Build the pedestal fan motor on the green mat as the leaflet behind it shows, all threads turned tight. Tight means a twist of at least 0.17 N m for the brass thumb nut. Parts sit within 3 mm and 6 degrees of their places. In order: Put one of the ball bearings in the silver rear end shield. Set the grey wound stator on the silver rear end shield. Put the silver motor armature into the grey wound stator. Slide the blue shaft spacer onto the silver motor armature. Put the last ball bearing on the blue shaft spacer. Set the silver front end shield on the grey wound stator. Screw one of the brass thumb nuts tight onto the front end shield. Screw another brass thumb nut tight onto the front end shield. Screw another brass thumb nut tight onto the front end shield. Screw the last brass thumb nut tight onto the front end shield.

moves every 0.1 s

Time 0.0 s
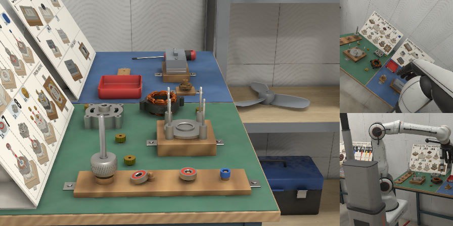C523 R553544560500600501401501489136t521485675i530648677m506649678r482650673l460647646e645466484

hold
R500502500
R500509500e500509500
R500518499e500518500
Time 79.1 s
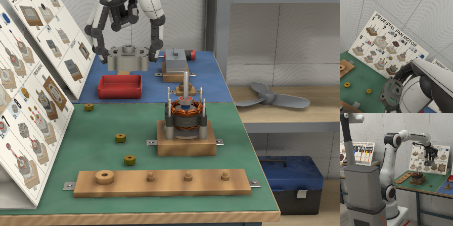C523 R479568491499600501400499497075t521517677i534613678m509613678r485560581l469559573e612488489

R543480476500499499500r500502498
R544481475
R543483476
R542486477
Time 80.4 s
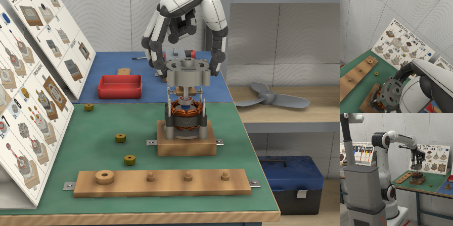C523 R507571475500600501400500495075t522517677i534613678m509613678r486561579l469559572e640482486

R499501500
R499502501
R500503501
R501504500
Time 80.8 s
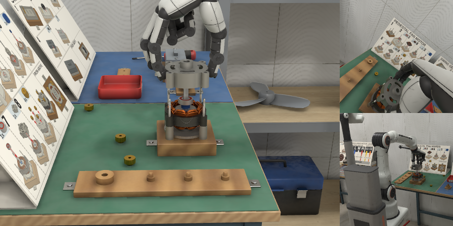C523 R506572475500600501400500495075t522517677i534613678m509613678r486561579l469559572e640482486

R501504500500499501500
R501504500
R501504501
R501505501
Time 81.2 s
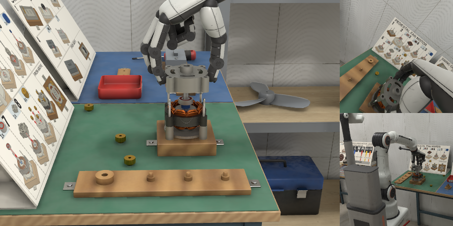C523 R506574475500600501400500494075t522517677i534613678m509613678r486561579l469559572e639482486

R500505501
R500504500
R501504500
R501504500
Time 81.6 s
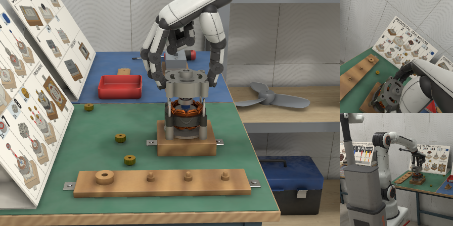C523 R506577475500600501400500494075t522517677i534613678m509613678r486561579l469559572e639483486

R501504501
R501504501
R501504501
R500504500
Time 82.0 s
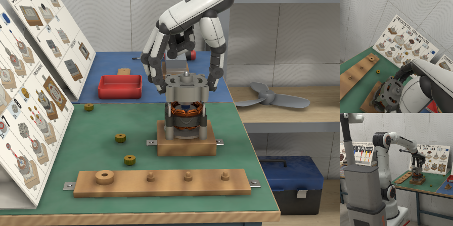C523 R506579475500600501400500494075t522517677i534613678m509613678r486561579l469559572e638483486

R500505500
R501505500
R501504501
R501503501
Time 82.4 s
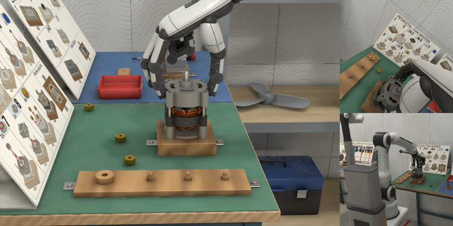C523 R506581475500600501400500494075t522517677i534613678m509613678r486561579l469559572e637483486

R501504501
R501504500
R500504500
R500504500
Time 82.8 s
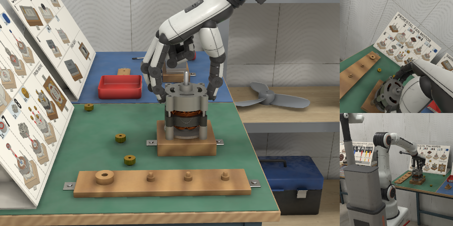C523 R506584475500600501400500494075t522517677i534613678m509613678r486561579l469559572e636483486

R501504501
R501504501
R501504500
R501504500
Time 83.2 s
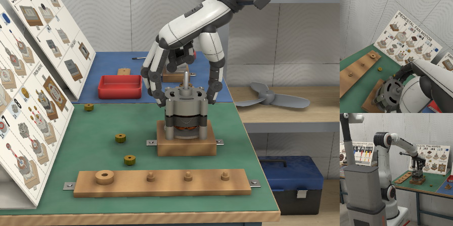C523 R506586475500600501400500494075t522517677i534613678m509613678r486561579l469559572e635483486

hold
R500500501
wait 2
R501499500
hold
Rt501517498i499491499m500492498
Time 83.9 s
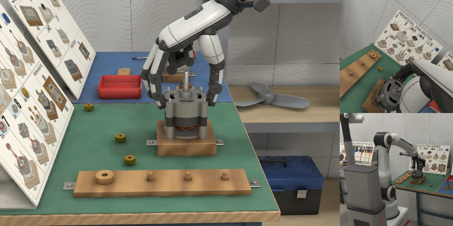C523 R506587475500600501400500494075t522517677i534613678m509613678r486561579l469559572e635483486

Rt501500500i500499500m500499500
R501498500t500499500i500501500m500501500
Rt500499500i500502500m500502500
R501491501t500499500i500502500m500502500
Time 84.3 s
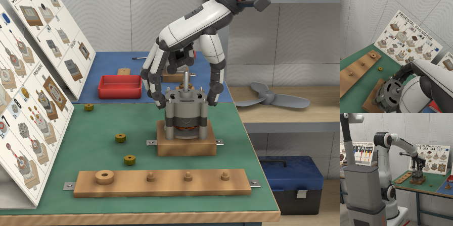C523 R506586475500600501400500494080t522514677i534615678m509615678r486561579l469559572e635483486

R500481501t500498500i500503500m500503500
R500473501t500493500i500509500m500509500r500498505l501498504
R501472500t500493500l500498504
R501472500t500496500r500498510l501498508
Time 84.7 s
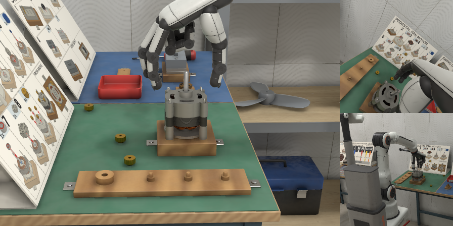C523 R506575475499600501400499494095t522507677i534624678m509624678r486559584l469557576e639483486

R501474500r500498507l501498506
R500479501t500501500r500500505l500500504
R500490501r500500503l500500502
Rr500500503l500500503
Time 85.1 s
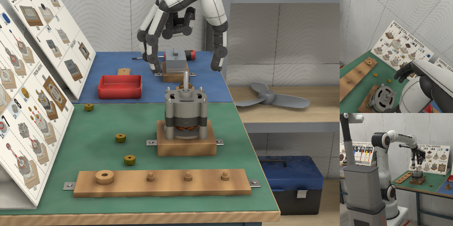C523 R506568475499600501400499494095t522508677i534625678m509624678r486558591l469556582e641482486

R501500500
Rr500499502
R502502506500504500500t500505500i500494500m500494500l501500501
R505506517500511500500t500511500i500489500m500489500
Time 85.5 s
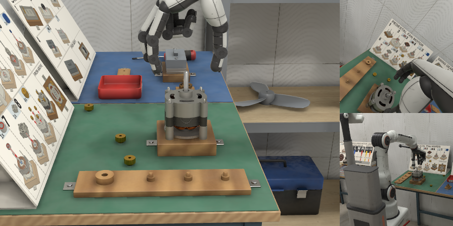C523 R507569477500600501400500499089t522511677i534621678m509621678r486557594l470556584e641482486

R507509524500515500500t500511500i500488500m500488500
R507510526500517500500t500511500i500488500m500488500
R507510526500517500500t500510500i500488500m500488500
R507509527501517500500t500509500i500488500m500488500
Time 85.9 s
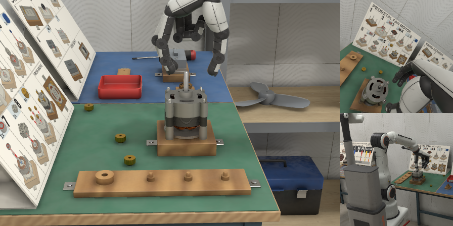C523 R510574488500600500403500524059t522525677i534605678m509605678r486557594l470556584e643482486

R507509526501516500500t500509500i500489500m500489500
R506510525501516500500t500510500i500495500m500495500
R507510525501516500500t500501500
R507510526501516499500t500510498i499493499m500493498r500500497l500500498
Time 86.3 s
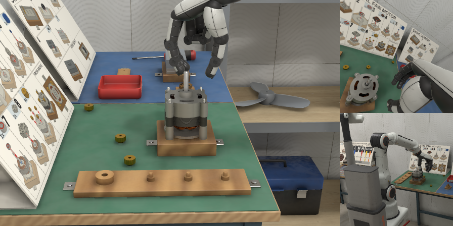C523 R513578499500600499412500547044t522533677i534598678m509598678r486557594l470556584e644482486

R507510526501517499500t499503500i500498500m500498500r499500500l500499500
R507511526501517500500t500507499i499497499m500498499r500500499l501500500
R507510526501516500500t501513497i499495498m500495498r500501497l501501497
R507509526501516499500t500499500i500502500m500502500r500500501l500500501
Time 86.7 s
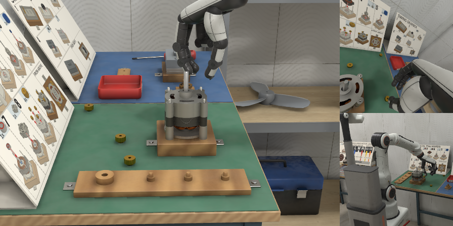C523 R516583510500600499426501567025t522545675i533591676m509591676r486557591l470556582e641482486

R505507520501513499500r500500502
R503503510t499492502m500505502
R501500503502502500500m500501501
hold
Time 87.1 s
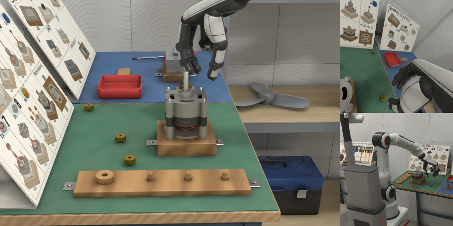C523 R517584514501600500432500574038t521537676i533596678m509596678r486557594l469555585e639482486

hold
hold
R500518500
R500536499499499500500
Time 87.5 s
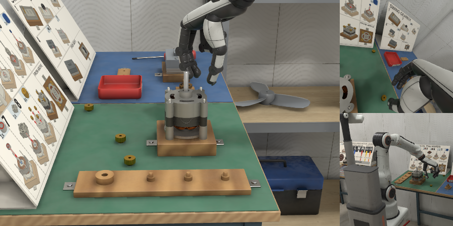C523 R517590514501600500432500573038t521537676i533596678m509596678r486557594l469555585e638483486

R501542499
R501536500
R501531500
R501524500
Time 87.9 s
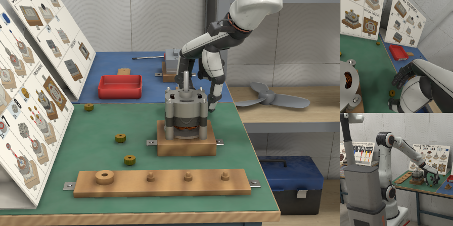C523 R517605513501600499432501573038t521537676i533596678m509596678r486557594l469555585e630483487

R501513500
hold
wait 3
R501499501
hold
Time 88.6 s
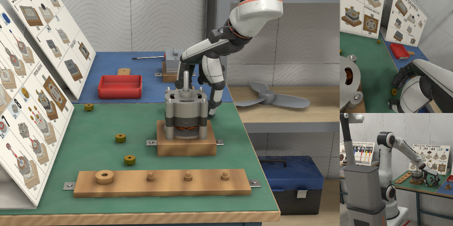C523 R517607513501600499432501573038t521537676i533596678m509596678r486557594l469555585e628484487

R500500501
R500500501
hold
hold
Rt500505500i500496500m500495500
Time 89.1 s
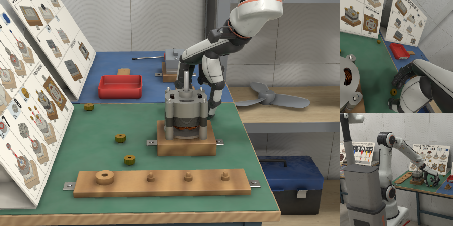C523 R517607514501600499432501573037t521537676i534596678m509596678r486557594l469555585e628484487

hold
Rt500505500i500496500m500495500
Rt500504500i500496500m500495500
Rt500504500i500496500m500495500
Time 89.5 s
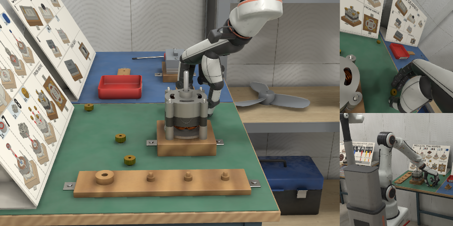C523 R517607514501600499432501573025t521543677i534590678m509588678r486557594l469555585e628484487

Rt500504500i500496500m500495500
Rt500504500i500496500m500495500
Rt500504500i500496500m500495500
Rt500504500i500496500m500495500
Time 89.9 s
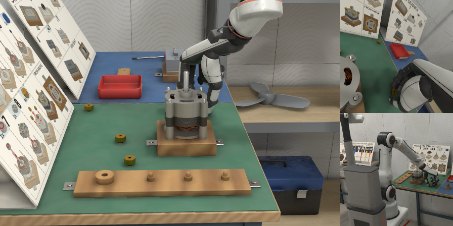C523 R517607514501600499432501573015t522548677i534585678m509583678r486557594l469555585e628484487

Rt500499500i500496500m500499500
Ri500495500
Rt500504499i500500499m500498499l501500499
Rt500509498i499500499m500496498r500500497l501501497
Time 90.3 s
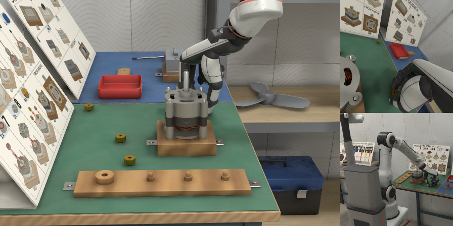C523 R517607514501600499432501573014t522547677i534583678m509582678r486557594l470555584e628484487

Rr500500496l501501496
R501493500i500498499r500500496
R501481499m500496498r500500496l501501496
R500471495t500507498i500497499m500495498r500500496
